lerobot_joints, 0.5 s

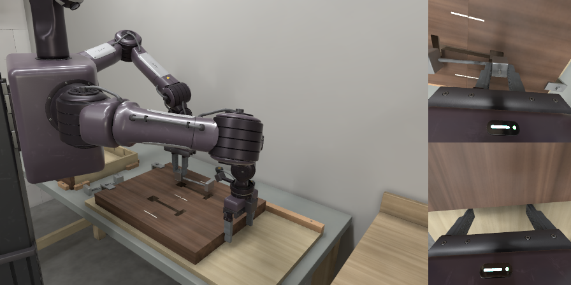R joints 88 44 -109 96 -70 -4 31, 477 -219 31, 0 0 -100, 94 35 0, 100. L joints 110 26 -125 109 -60 9 17, 437 111 94, 0 1 -100, -46 89 1, 29. Torso joints 789. Base. Camera -35 -906 630, 48 80 -35, 86 -51 3
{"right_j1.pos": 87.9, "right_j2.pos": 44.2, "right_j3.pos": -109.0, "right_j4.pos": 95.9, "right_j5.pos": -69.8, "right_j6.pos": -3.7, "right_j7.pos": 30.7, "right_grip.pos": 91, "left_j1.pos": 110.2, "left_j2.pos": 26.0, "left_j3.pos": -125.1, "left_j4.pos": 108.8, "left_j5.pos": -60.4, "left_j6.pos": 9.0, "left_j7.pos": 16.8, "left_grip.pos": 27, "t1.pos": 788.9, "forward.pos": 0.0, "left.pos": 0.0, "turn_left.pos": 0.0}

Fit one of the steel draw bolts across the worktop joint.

{"right_j1.pos": 87.9, "right_j2.pos": 44.4, "right_j3.pos": -109.0, "right_j4.pos": 96.1, "right_j5.pos": -69.9, "right_j6.pos": -3.7, "right_j7.pos": 30.8, "right_grip.pos": 91, "left_j1.pos": 109.7, "left_j2.pos": 23.6, "left_j3.pos": -125.7, "left_j4.pos": 108.0, "left_j5.pos": -58.7, "left_j6.pos": 9.0, "left_j7.pos": 11.9, "left_grip.pos": 18, "t1.pos": 788.0, "forward.pos": 0.0, "left.pos": 0.0, "turn_left.pos": 0.0}
